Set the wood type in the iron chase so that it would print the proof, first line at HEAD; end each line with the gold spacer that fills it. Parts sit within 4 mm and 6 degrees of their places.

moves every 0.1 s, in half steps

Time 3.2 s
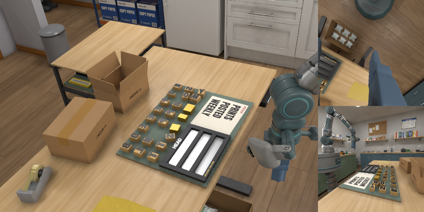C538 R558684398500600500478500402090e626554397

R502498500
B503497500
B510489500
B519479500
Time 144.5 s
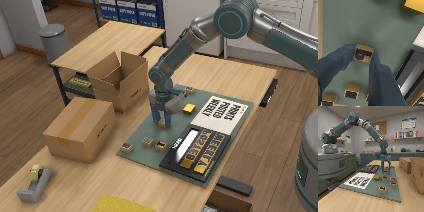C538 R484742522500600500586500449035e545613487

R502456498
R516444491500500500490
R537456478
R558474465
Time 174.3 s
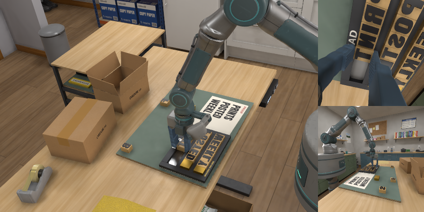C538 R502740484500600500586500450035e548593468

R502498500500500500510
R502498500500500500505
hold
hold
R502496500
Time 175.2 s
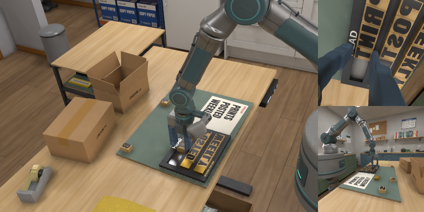C538 R502738484500600500586500450040e549592468

R507466524
R509480552
R510488580
R515490595
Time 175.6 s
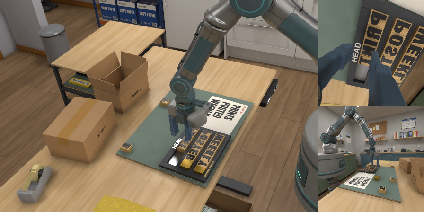C538 R504733494500600500587500450040e553590473

R516492603
R518496605
R516498605
R516496603
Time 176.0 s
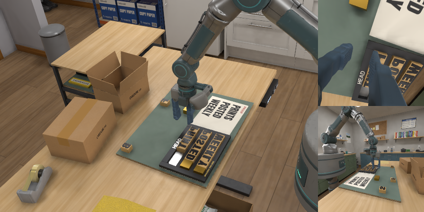C538 R507732516500600499587500450040e556593485

R516496603
R516498603
R516496603
R516496603
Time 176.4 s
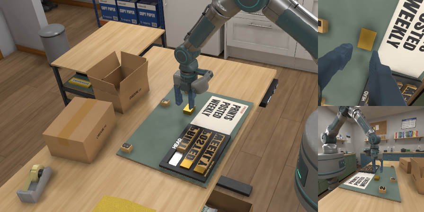C538 R510732536500600499587500450040e560599497

R516496603
R516498603
R515500601
R513502599
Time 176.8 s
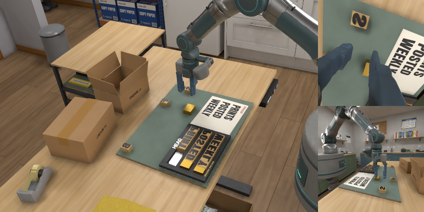C538 R513732562500600499587499450040e564608508

R512506581
R509510558
R505506528
hold
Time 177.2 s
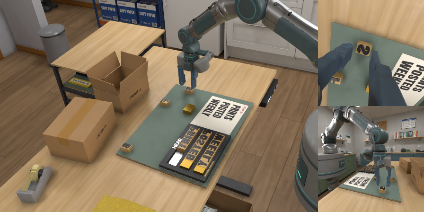C538 R515734575500600499586500450040e565617514

hold
hold
hold
hold
R500496496
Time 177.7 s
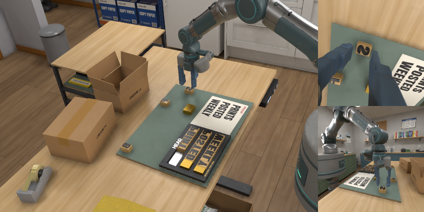C538 R515734575500600500586500450040e565616514

hold
hold
hold
R502510498
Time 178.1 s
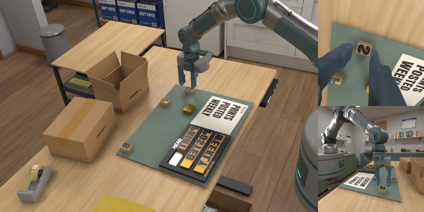C538 R515734575500600500586500450040e565616514

R502524498
R502530498
R502524498502502500500
R502518496
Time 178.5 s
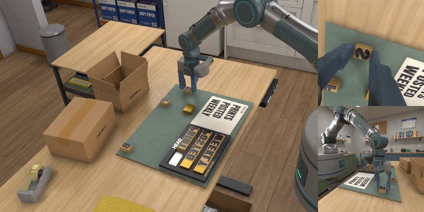C538 R515741575500600500586500449040e564620515

R502510496
hold
hold
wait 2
R502498498500500500489
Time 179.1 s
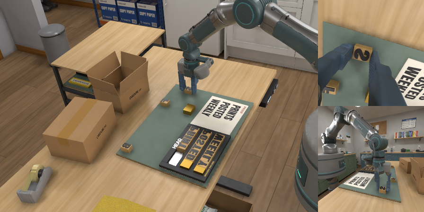C538 R515742575500600500586500449040e564621515

hold
hold
hold
R502492498
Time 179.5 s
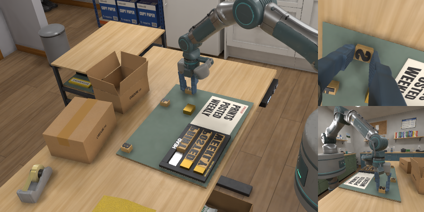C538 R515742575500600500586500449035e564621515

R502468498
R500444494500500500490
R496446470
R493466440
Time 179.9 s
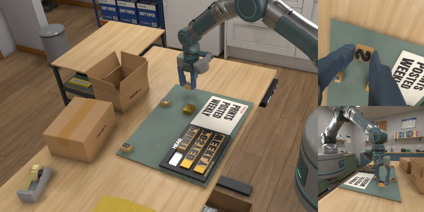C538 R514733571500600500586500449035e565614513

R487480411
R482486393
R482492385
R484496385
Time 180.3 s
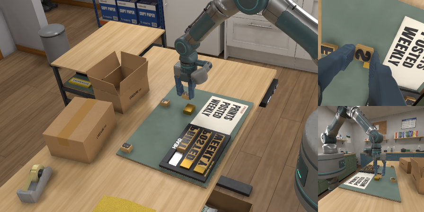C538 R510731549500600501586500449035e562603502

R484498385
R484498385
R482496385
R482496385
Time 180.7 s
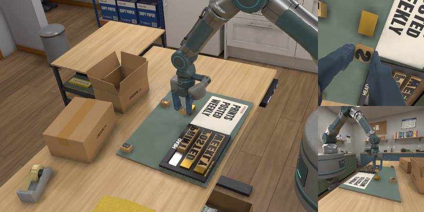C538 R506731525500600501586500449035e557595490

R484498387
R484498387
R484498387
R482498385498498502500
